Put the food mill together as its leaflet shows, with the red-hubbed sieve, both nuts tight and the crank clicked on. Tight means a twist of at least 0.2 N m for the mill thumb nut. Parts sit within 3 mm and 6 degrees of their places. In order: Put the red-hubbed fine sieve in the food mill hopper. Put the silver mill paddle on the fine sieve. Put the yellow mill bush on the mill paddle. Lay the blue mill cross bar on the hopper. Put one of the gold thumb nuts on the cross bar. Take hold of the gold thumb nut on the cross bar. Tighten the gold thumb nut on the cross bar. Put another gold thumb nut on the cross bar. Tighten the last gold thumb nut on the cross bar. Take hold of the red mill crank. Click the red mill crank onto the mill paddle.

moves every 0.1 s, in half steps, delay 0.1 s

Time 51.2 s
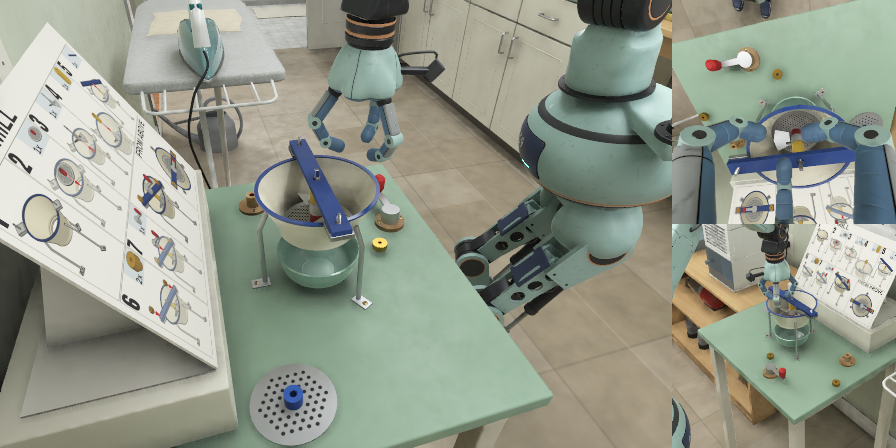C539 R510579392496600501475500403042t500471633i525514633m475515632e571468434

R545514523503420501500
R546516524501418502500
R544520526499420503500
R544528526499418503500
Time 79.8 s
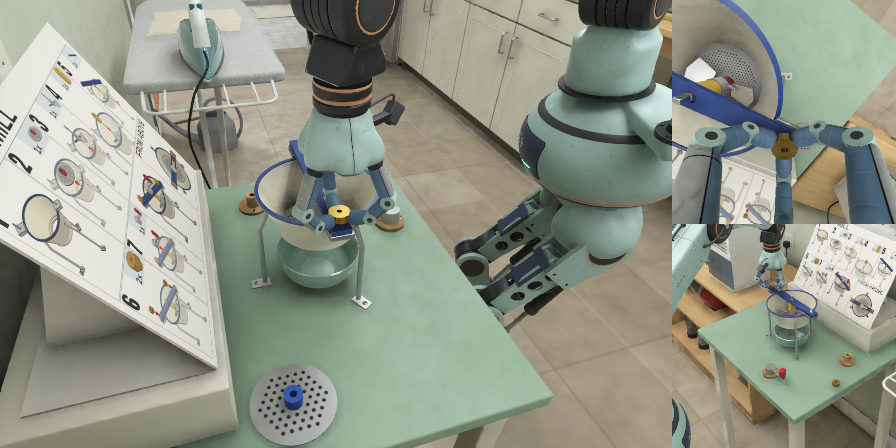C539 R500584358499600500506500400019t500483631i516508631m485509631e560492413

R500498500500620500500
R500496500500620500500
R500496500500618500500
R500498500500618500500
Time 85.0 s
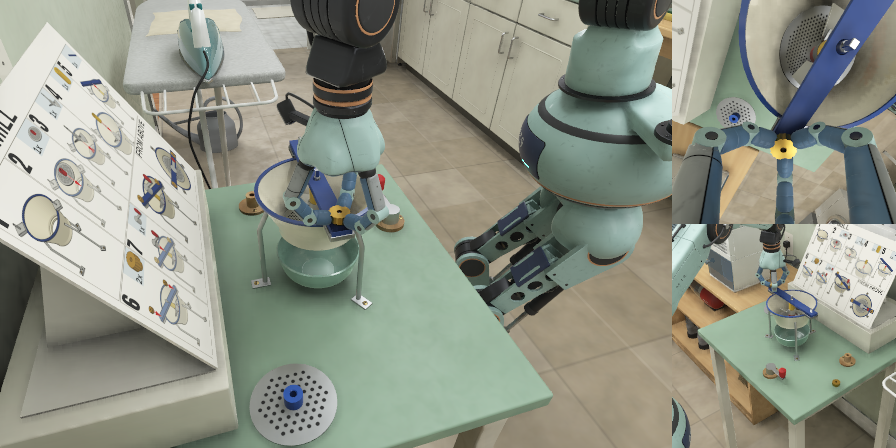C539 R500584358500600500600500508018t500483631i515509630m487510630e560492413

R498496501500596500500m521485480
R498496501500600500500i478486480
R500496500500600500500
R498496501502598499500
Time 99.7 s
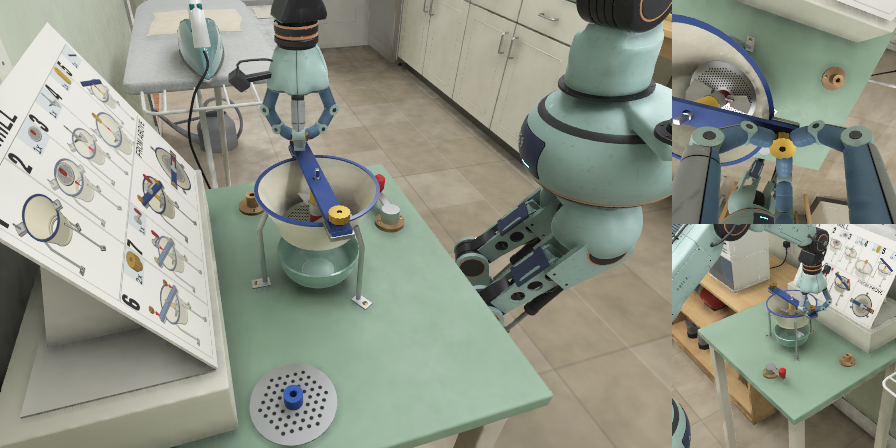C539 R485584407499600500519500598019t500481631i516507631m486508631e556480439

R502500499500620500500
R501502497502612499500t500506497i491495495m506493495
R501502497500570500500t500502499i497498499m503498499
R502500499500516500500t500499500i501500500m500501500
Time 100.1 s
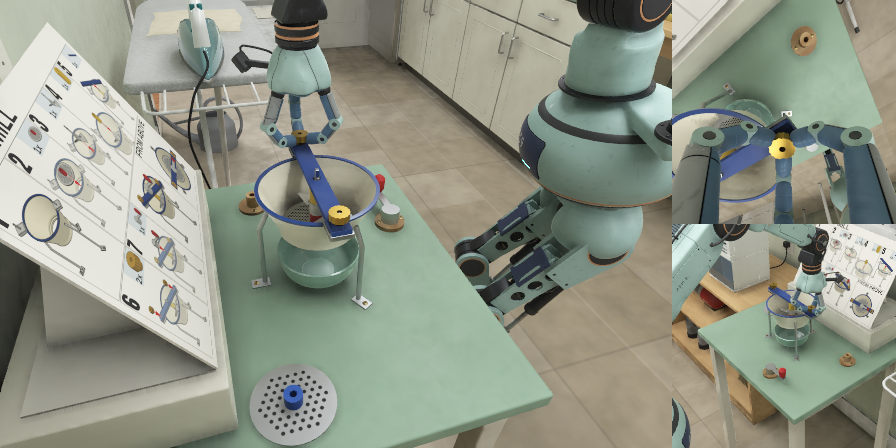C539 R486584407500600500580500560020t500481631i515508631m486508631e556481439

R500500500500452500500t500497500i503501500m498502500
R499502498500404500500t500497500i503501500m497502500
R499502498500384500500
R500500500500382500500m499501500
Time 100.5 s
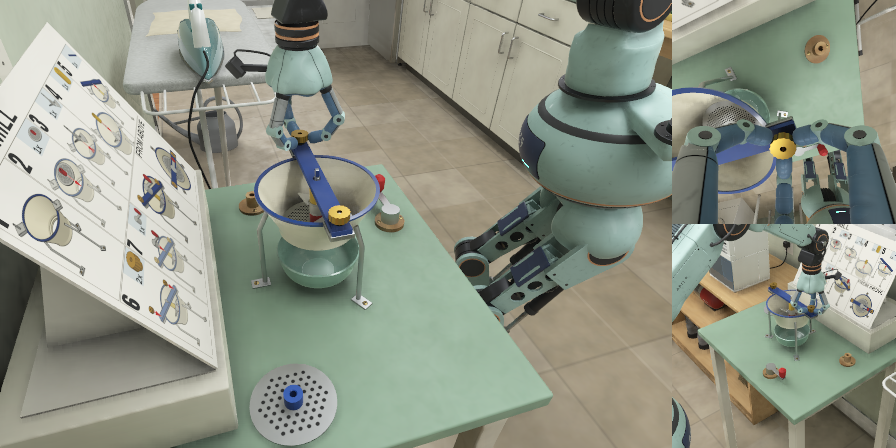C539 R486584407500600500534500594026t500477632i519509632m483510631e556481438

R500500500500382500500t500500499
R500500500500380500500i500500499
R500500500499380498500t500501500
R500498500499380498500
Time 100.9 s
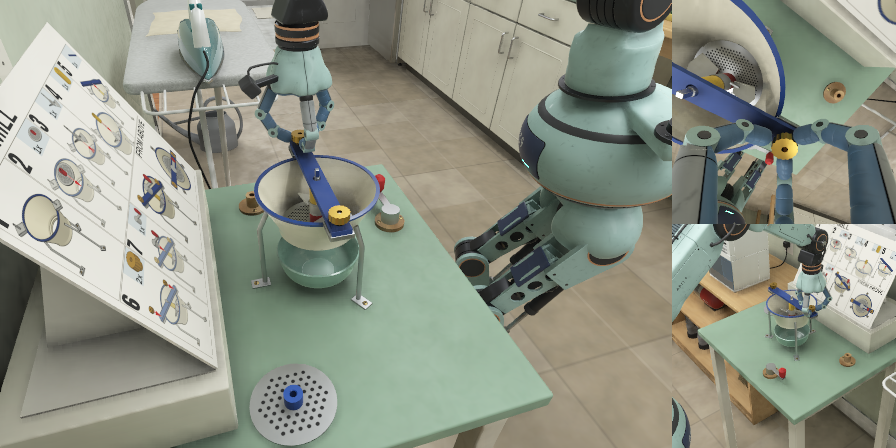C539 R486584407500600500448500585027t500477631i519509631m483511631e556481438

R500500500500382500500
R502500499500380500500
R500500500500380500500
R500500500499382498500
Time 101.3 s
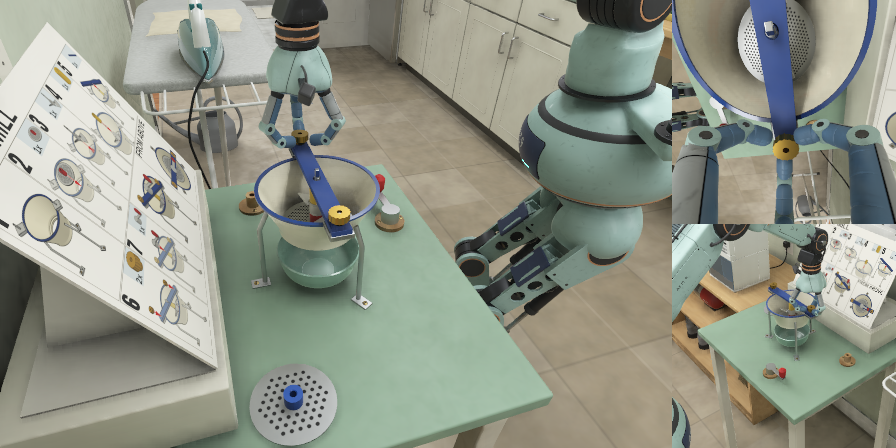C539 R486584407499600500401499513027t500478631i519509631m483511631e556481438

R500500500499380498500
R500500500500380500500
R500498500500382500500
R500498500499382498500
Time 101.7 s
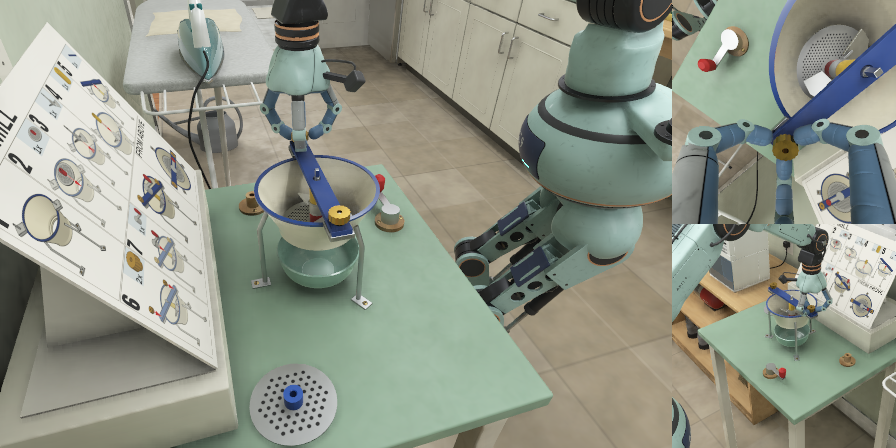C539 R486583407500600500428500431027t500478631i519509631m482511632e556480438

R500500500499380498500m501500499
R500502500500382500500
R502500499500378500500m501499499
R502500499500378500500
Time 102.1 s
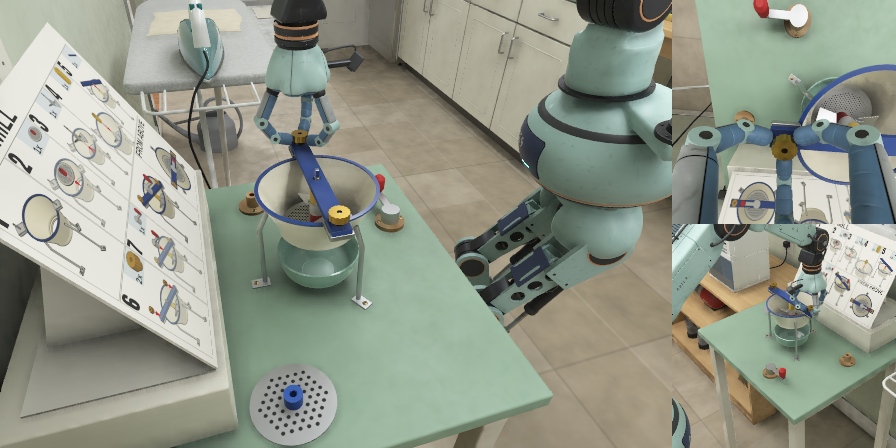C539 R486584407500600500510500401027t500478631i519509631m482511631e556481438

R500500500498382501500
R500500500500382500500
R501498502500380500500m502500499
R500500500500382500500t500504501i496500501m499501501
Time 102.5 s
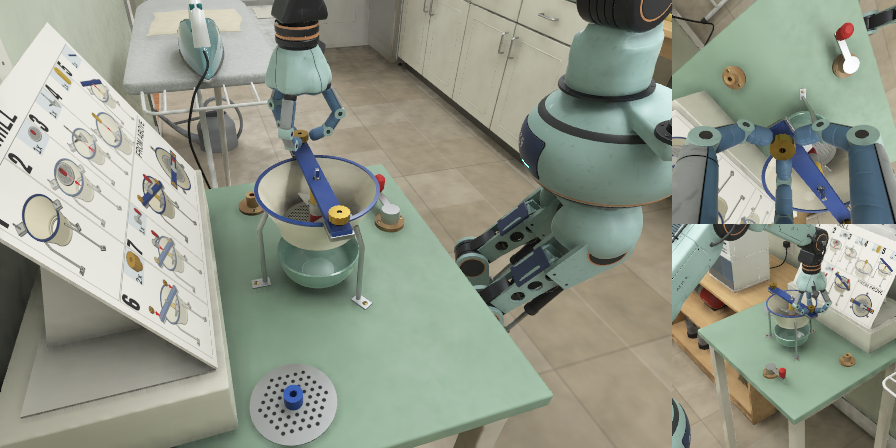C539 R486583407500600500584500445027t500478631i519509631m483510631e556480438

R500500500500380500500
R500500500500390500500t500500501i499501502
R500500500499430498500t500502498i497499498m504497498
Rt500506496i493496494m509494495
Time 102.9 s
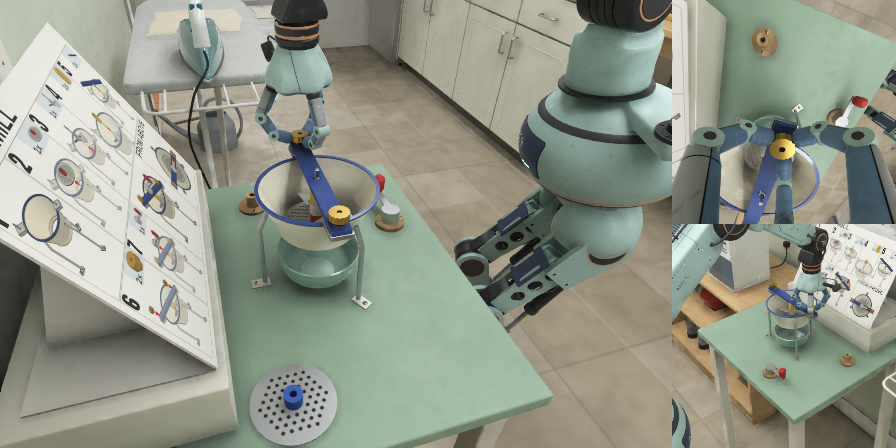C539 R486583407500600500599500516025t500479633i516510632m482510632e556481438

R500500500500496500500t500509494i489494491m513493492
Rt500507496i492495495m508496495
Rt500506497i494496497m507496497
hold
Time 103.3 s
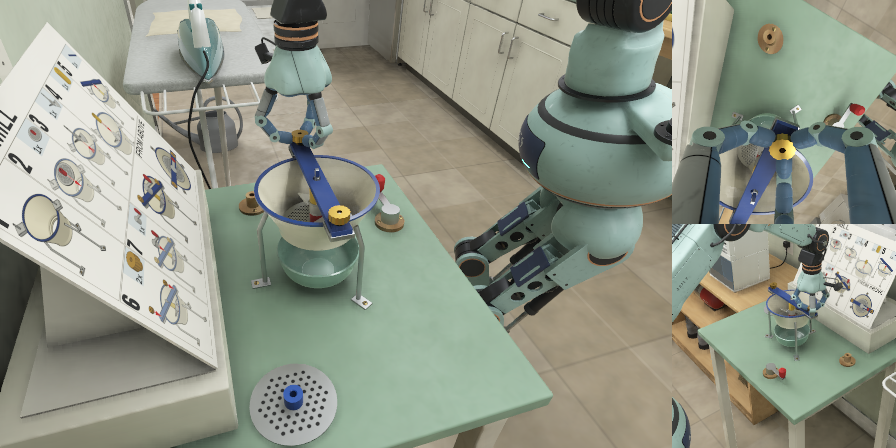C539 R485584407500600500598500518020t500481632i515508631m485509631e556481438

hold
R502498499m507496496
hold
R502498499
Rt500508496i492496495m508495495
Rt500509495i490495494m509494494
Rt500510495i489494493m511493493
R502498499500528500500
R502498499500574500500
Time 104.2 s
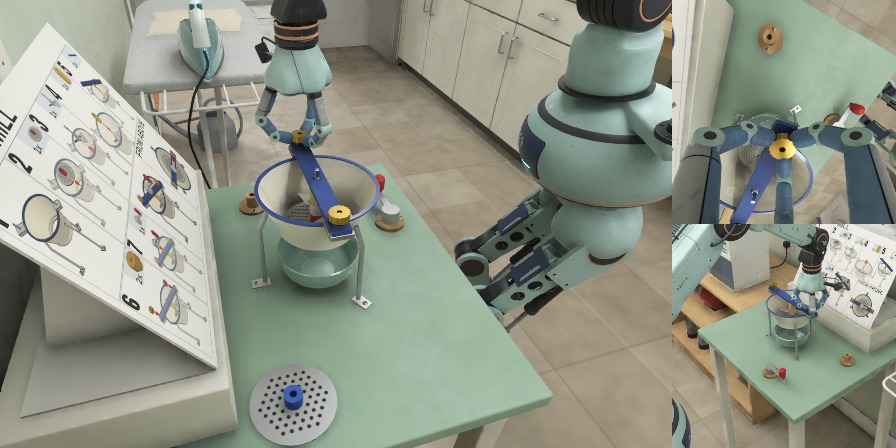C539 R486583407500600500599500516019t500481632i515508631m485509631e556481438

R502498499501608502500t500509494i489495493
R500498500501620502500
R500498500500618500500
R501498502500620500500
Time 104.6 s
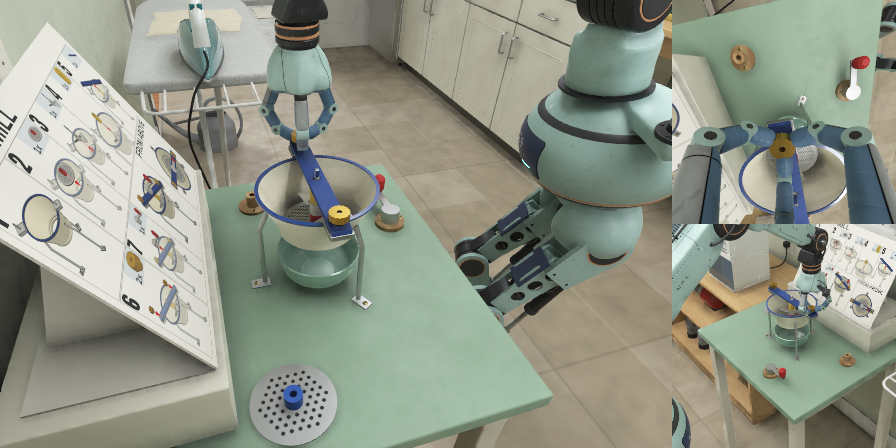C539 R486583407499600500581500441019t500481632i515508631m486509631e556480438

R501498502500620500500i490496494m509493493
R501498502500618500500
R501498502500620500500
R501498502502620499500
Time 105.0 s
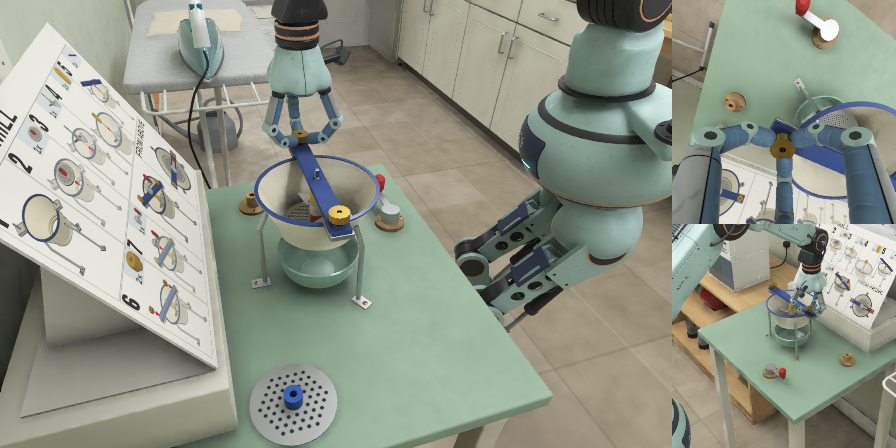C539 R485583407499600500505500400019t500482632i515508631m485509631e556480438

R501498502502620499500
R502498503500620500500t500508495m511492492
R502498503500620500500
R504498502500620500500
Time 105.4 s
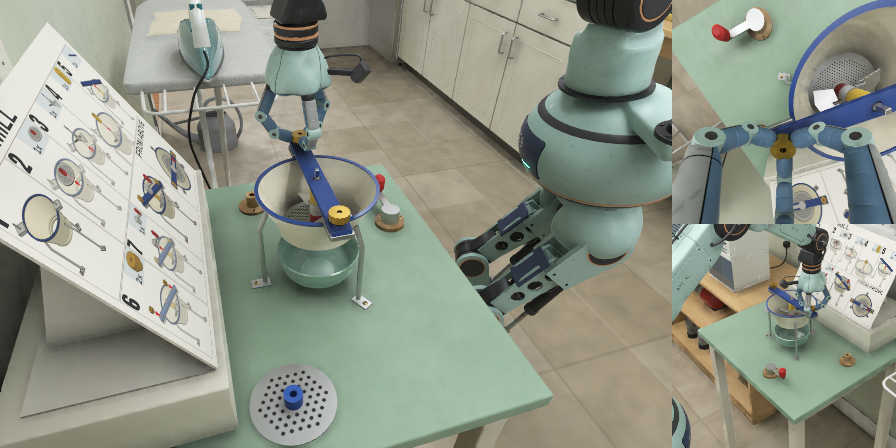C539 R485584407500600500425500434019t500482632i515509631m485510631e556481438

R504498502500622500500
R504498502500620500500t500506496m509491492
R504498502500620500500
R504498502500618500500i490496494m509492493
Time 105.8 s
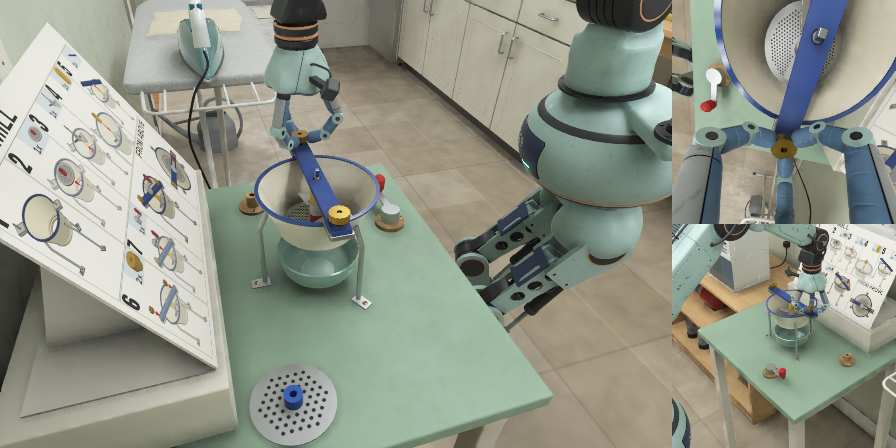C539 R485584407500600500402500519019t500482632i515509632m485510631e556481438

R504496502502618499500m509492493
R504496502502618499500i490495494
R504498502501618502500i489495494m509491493
R506498501501620502500
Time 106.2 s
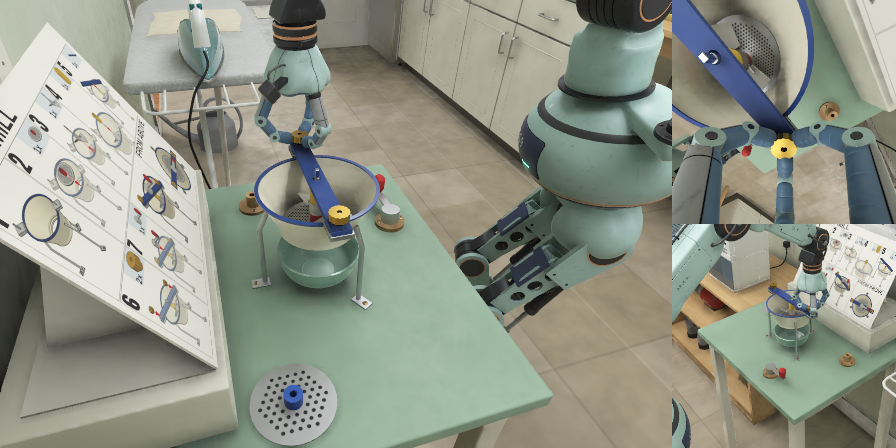C539 R485584407500600500453500588020t500482632i516509632m486510631e556481438

R504496499500620500500
R504496499500620500500
R504498499500620500500
R504498499500618500500
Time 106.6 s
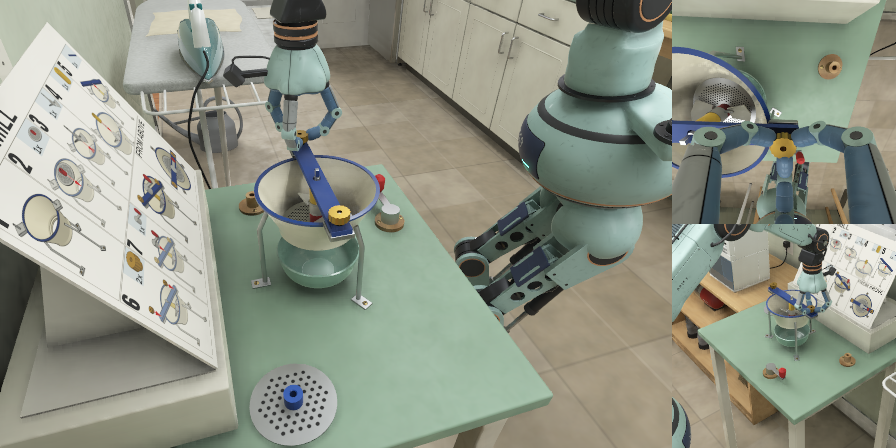C539 R485584407500600500540500592020t500481632i516508632m486509631e556481439

R502496499500592500500t500504498i494498497m504496497
R502496499501542502500t500501500i500500501m501500500
R502498499501484502500t500498500i502501500m498501500
R502498499500426500500t500496499i504502499m497502499
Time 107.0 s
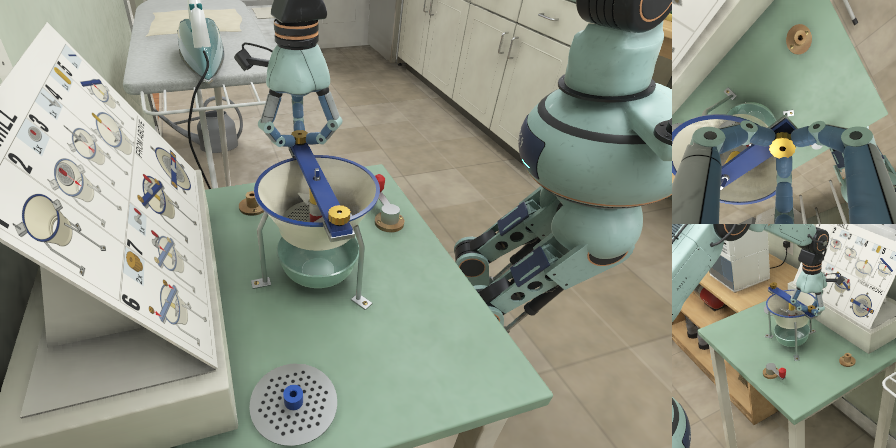C539 R485583407499600500579501561022t500480633i516508633m485509632e556480439

R502500499499392498500t500497499i503502499m497502499
R500500500500382500500
R500500500500382500500m498501501
R500500500500380500500
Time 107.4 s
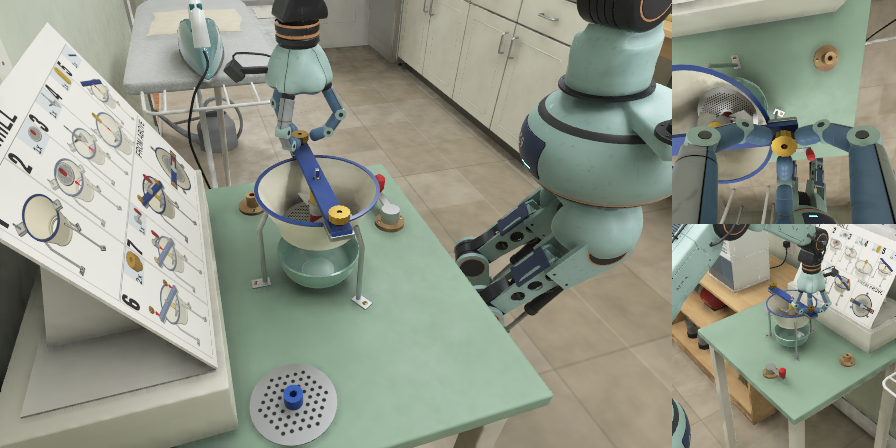C539 R486583407499600500513500599029t500477632i520511632m482511631e556480438

R500500500500382500500m498500501
R500500500500382500500i501501501
R500500500499382498500
R500500500499382498500
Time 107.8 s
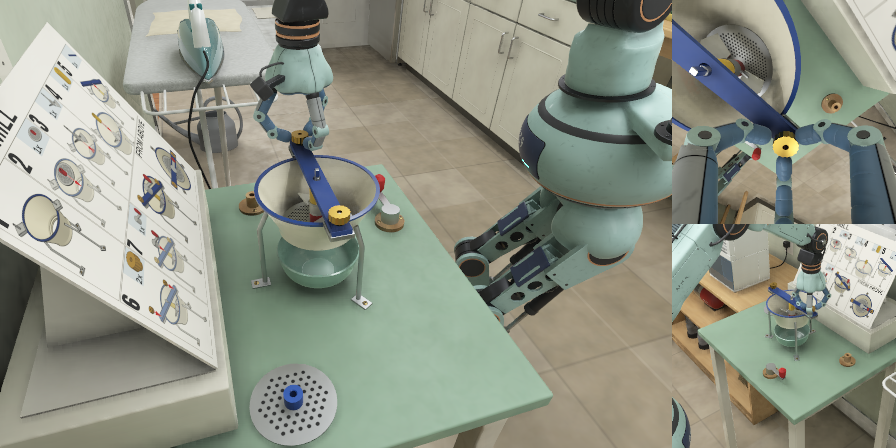C539 R486583407499600500430499571030t500476632i520511632m480511632e556480438

R500500500500382500500
R500500500500382500500
R500500500500382500500
R500502500499380498500m500501501
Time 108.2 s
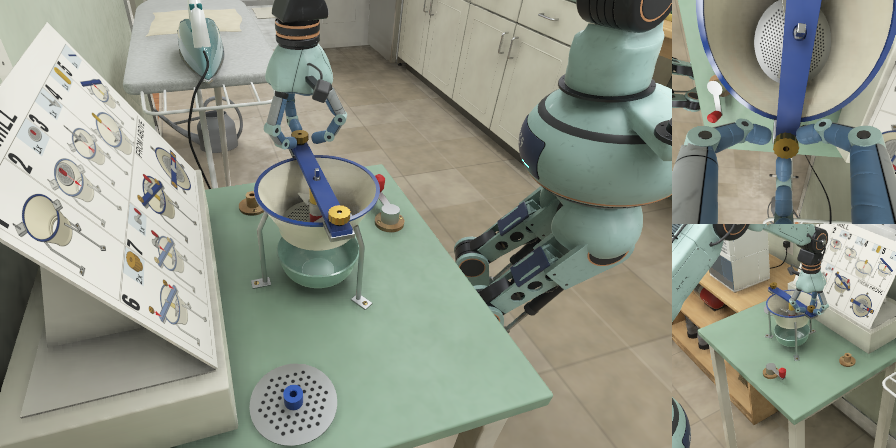C539 R486583407500600500401500490031t500476632i520511633m480511632e556480438

R500500500499382498500
R498500501500380500500
R500500500500382500500
R500500500500382500500
